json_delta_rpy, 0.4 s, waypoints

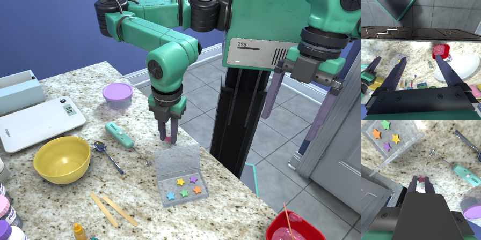R 356 -254 56, -7 2 -100, -25 -97 0, 20. L 442 -10 220, 15 -6 -99, 61 79 4, 80. Camera 831 -185 539, -75 -6 -66, -12 99 4

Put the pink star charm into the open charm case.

{"right": {"position": {"x": 24.0, "y": 4.7, "z": 48.7}, "rotation": {"roll": -0.2, "pitch": -0.9, "yaw": -1.9}, "grip": 0.20}, "left": {"position": {"x": 7.1, "y": -14.7, "z": -51.4}, "rotation": {"roll": 6.1, "pitch": -12.5, "yaw": -44.7}}}
